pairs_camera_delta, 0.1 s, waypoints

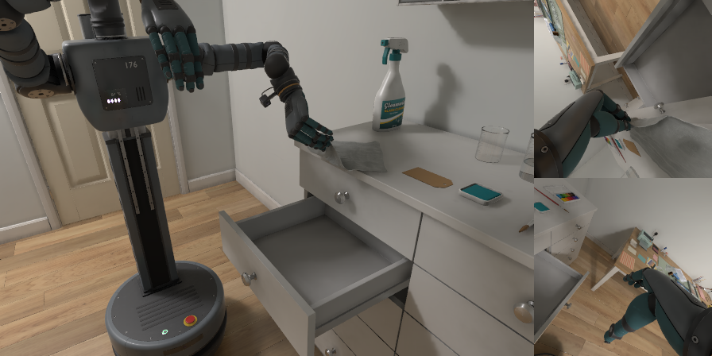R -146 -179 604, 3 90 44, 49 37 -79, 96, tips 15 -12 123, 21 106 124, 4 106 125, -13 107 122, -28 104 102. L 136 -85 823, 81 56 17, 38 -73 56, 0, tips 15 -42 126, 21 -54 127, 4 -50 127, -13 -47 122, -28 -49 110. Camera 1196, -3 -90 -44

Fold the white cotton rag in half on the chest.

R: position x=+0 y=+0 z=+0 rotation rx=+0.0 ry=+0.1 rz=-0.1 | L: position x=+14 y=-15 z=+7 rotation rx=-12.1 ry=-3.9 rz=-2.2 grip=+1 thumb thumb_x=+1 thumb_y=-10 thumb_z=-2 index index_x=+0 index_y=+8 index_z=-3 middle middle_x=+0 middle_y=+4 middle_z=-3 ring ring_x=+0 ring_y=-1 ring_z=+0 little little_x=+0 little_y=-1 little_z=+0
